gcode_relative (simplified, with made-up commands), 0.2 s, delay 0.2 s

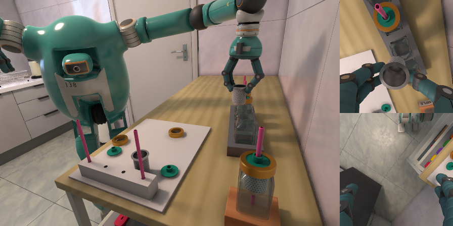R 395 -193 303, 0 0 -100, 0 100 0, 126, tips 0 -75 146, 12 74 147, -12 74 147. L 498 518 180, -4 -3 -100, 87 49 -5, 32, tips 0 24 145, 12 -26 147, -12 -25 147. Base. Camera 981 178 337, -90 20 -38, 25 96 -8

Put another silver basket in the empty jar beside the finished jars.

T2 G91 G1 X-0.5 Y1.5 Z-0.8 A0.0 B0.0 C0.0 S17.2
